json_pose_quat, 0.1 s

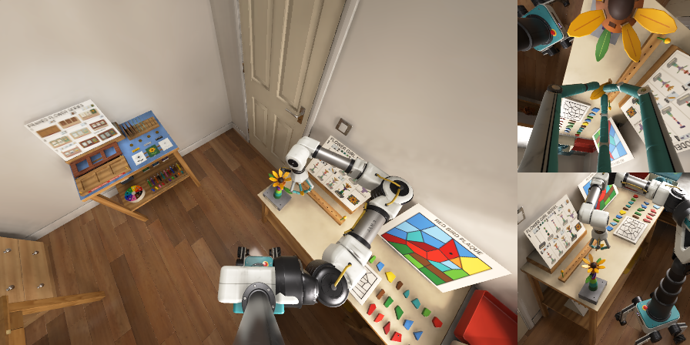R 433 -230 283, -10 -25 -96, 60 -78 14, 13, tips 0 -16 199, 4 3 196, -14 10 199. Base. Camera 52 -8 1154, 49 1 -87, 2 -100 0
{"arm": {"position": [0.433, -0.230, 0.283], "rotation": [0.105, 0.940, 0.311, -0.088], "gripper": 0.013, "thumb": [0.000, -0.016, 0.199], "index": [0.004, 0.003, 0.196], "middle": [-0.014, 0.010, 0.199]}, "base": [0.000, 0.000, 0.000]}

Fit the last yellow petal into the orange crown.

{"arm": {"position": [0.460, -0.177, 0.319], "rotation": [0.050, 0.862, 0.497, -0.086], "gripper": 0.000, "thumb": [0.000, -0.011, 0.197], "middle": [-0.008, 0.002, 0.196]}}
